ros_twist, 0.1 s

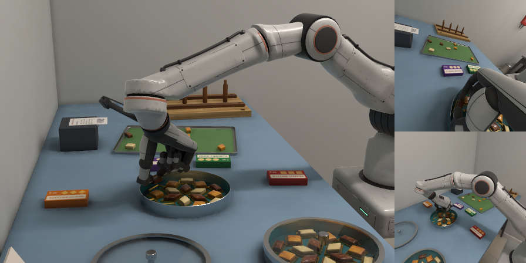R 698 22 26, 17 -14 -98, -64 -77 0, 15, tips 25 40 155, 25 89 157, 9 63 92, -15 60 82, -31 59 74. Base. Camera 777 1225 526, -14 -94 -30, -99 15 0

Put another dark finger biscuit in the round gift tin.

twist: {linear: {x: -0.002, y: -0.002, z: -0.013}, angular: {x: 0.00, y: 0.00, z: 0.00}}
gripper: {position: 0.015}
thumb: {thumb_x: 0.000, thumb_y: -0.010, thumb_z: -0.010}
index: {index_x: 0.000, index_y: 0.020, index_z: 0.000}
middle: {middle_x: 0.000, middle_y: 0.000, middle_z: 0.000}
ring: {ring_x: 0.000, ring_y: 0.000, ring_z: 0.000}
little: {little_x: 0.000, little_y: 0.000, little_z: 0.000}
cmd_vel: {linear: {x: 0.000, y: 0.000}, angular: {z: 0.00}}
